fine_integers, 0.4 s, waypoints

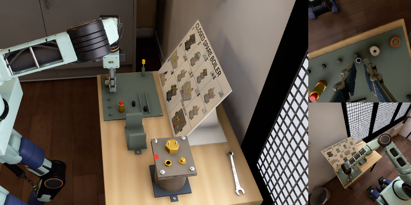R 406 299 827, 0 0 -100, -1 100 0, 19. Base. Camera 458 -718 1735, 8 71 -70, 100 -7 5
40626,29920,82746,-169,31392,-48,1901,0,0,0

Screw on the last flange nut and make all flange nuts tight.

40618,29845,80811,-159,31397,21,1900,1,-4,0
